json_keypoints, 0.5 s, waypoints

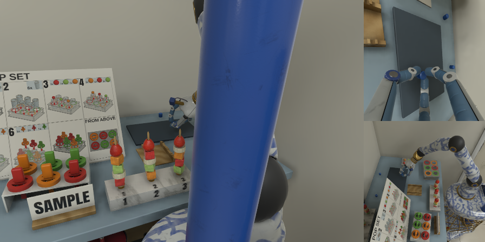R 610 -112 60, 59 34 -74, 76 -55 35, 13, tips 0 -17 146, 9 5 147, -15 9 146. Base. Camera -178 248 438, 82 -41 -40, -43 -90 5
{"arm": {"points": [539.7, -152.6, 148.8, 597.4, -102.9, 54.6, 622.6, -121.1, 66.3], "thumb": [0.0, -16.6, 146.2], "index": [8.7, 4.9, 146.5], "middle": [-14.6, 9.0, 146.0]}, "base": [0.0, 0.0, 0.000]}

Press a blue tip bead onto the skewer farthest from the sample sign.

{"arm": {"points": [540.0, -152.7, 117.9, 602.7, -106.6, 26.1, 617.8, -117.6, 33.1], "thumb": [0.0, -14.3, 145.0], "index": [5.4, 3.8, 145.1], "middle": [-9.7, 5.3, 143.4]}}
